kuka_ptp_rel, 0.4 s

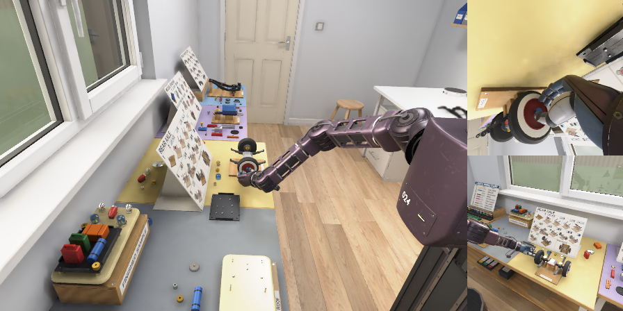R joints 45 57 -89 71 -1 -66 -1, 457 -546 64, 3 -100 0, 71 2 -70, 19, tips 13 23 105, 20 55 106, 5 55 105, -8 34 55, -18 33 49. Torso joints 698. Base. Camera 491 466 734, 2 -86 -50, -100 -5 3

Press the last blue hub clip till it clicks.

PTP_REL {A1 0.11, A2 -1.80, A3 0.17, A4 -3.31, A5 0.06, A6 1.52, A7 -0.25}
GRIP(19.2)
